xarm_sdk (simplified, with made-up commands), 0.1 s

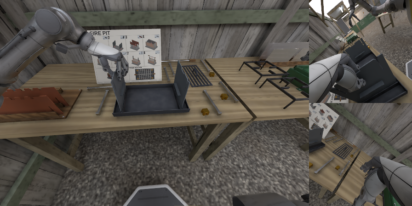R 403 -542 264, 0 0 -100, 100 0 0, 104, tips 9 -10 133, 25 112 135, 7 113 135, -11 113 131. L 560 123 151, -1 -10 -99, -4 99 -10, 0, tips 17 -42 134, 25 -55 136, 6 -56 135, -11 -75 133. Base. Camera 135 -7 423, 69 -5 -72, -7 -100 0
right.set_servo_cartesian([403.1, -542.1, 264.4, -179.9, -0.1, 90.0])
right.set_gripper_position(850)
right.move_thumb(8.8, -9.9, 133.1)
right.move_index(24.9, 112.2, 134.9)
right.move_middle(6.5, 112.7, 135.3)
right.move_ring(-11.4, 113.1, 131.4)
left.set_servo_cartesian([560.2, 122.5, 151.2, -174.1, -0.5, -177.8])
left.set_gripper_position(0)
left.move_thumb(17.1, -41.7, 134.3)
left.move_index(25.1, -54.6, 135.8)
left.move_middle(5.8, -55.8, 135.3)
left.move_ring(-11.1, -74.6, 132.8)
base.move(0.0, 0.0, 0.0)

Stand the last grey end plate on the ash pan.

right.set_servo_cartesian([402.3, -542.3, 264.6, -180.0, -0.1, 90.0])
left.set_servo_cartesian([559.6, 123.7, 149.7, -174.1, -0.4, -177.8])
left.move_thumb(20.9, -71.7, 120.0)
left.move_index(20.3, -36.7, 127.2)
left.move_middle(6.3, -47.3, 130.8)
left.move_ring(-11.1, -74.7, 132.8)
base.move(0.0, 0.1, 0.0)
